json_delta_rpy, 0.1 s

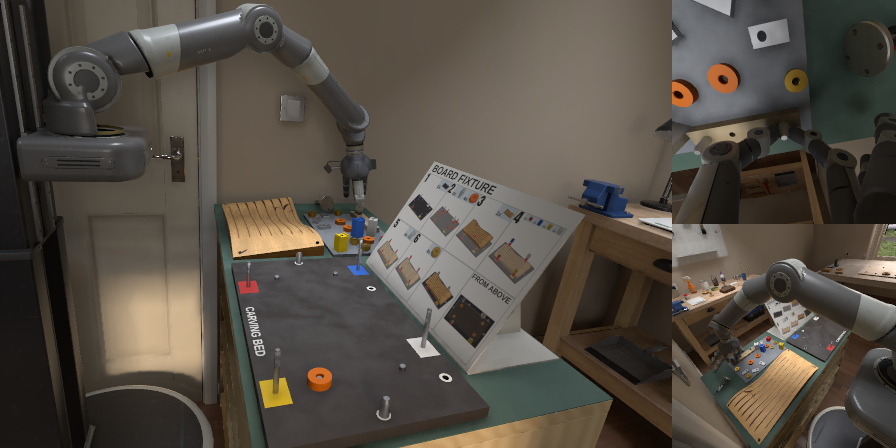R 775 210 51, 18 0 -98, 26 96 5, 10, tips 0 -18 176, 30 118 163, 0 15 178, -30 118 163. Base. Camera 257 -969 407, 34 89 -32, 94 -32 9

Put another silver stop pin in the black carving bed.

{"arm": {"position": {"x": 0.0, "y": 0.0, "z": 6.0}, "grip": 0.00, "index": {"index_x": 0.0, "index_y": -1.9, "index_z": 1.4}, "ring": {"ring_x": 0.0, "ring_y": -1.9, "ring_z": 1.4}}}
